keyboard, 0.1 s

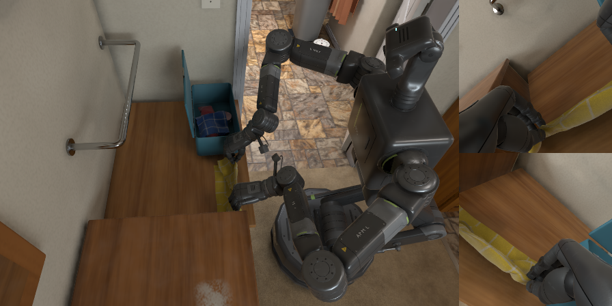R 51 950 680, 3 100 0, -100 3 -9, 0, tips 15 40 125, 21 52 126, 4 49 125, -12 47 121, -27 49 109. L 55 942 498, -31 95 -2, 95 31 6, 0, tips 14 -37 125, 22 -51 126, 3 -49 126, -13 -47 122, -28 -49 109. Base. Camera 1021, 3 80 60, 100 -3 0

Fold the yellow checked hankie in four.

R> a3 r9 w1 L> a2 r8 l1
